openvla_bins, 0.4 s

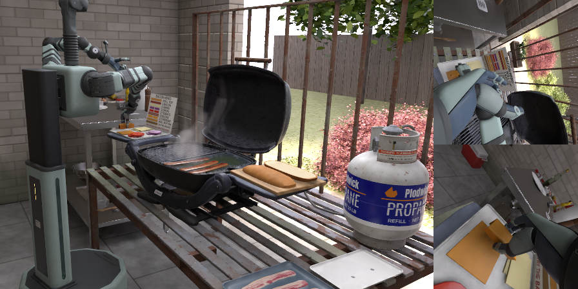R -536 -111 2403, -1 98 21, -62 -17 76, 25, tips 13 22 105, 17 59 105, 4 60 105, -11 56 102. L -487 -445 2273, 100 0 3, 2 -59 -80, 39, tips 12 -4 104, 13 -74 105, 6 -37 62, -8 -34 55. Base. Camera 772, 2 -97 -24

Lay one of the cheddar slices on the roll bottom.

143 106 114 127 138 131 77 128 128 128 128 128 128 128 128 128 128 128 128 128 128 128 128 128 128 124 128 128 128 128 128 128 128 128 128 128 128 128 128 128 128
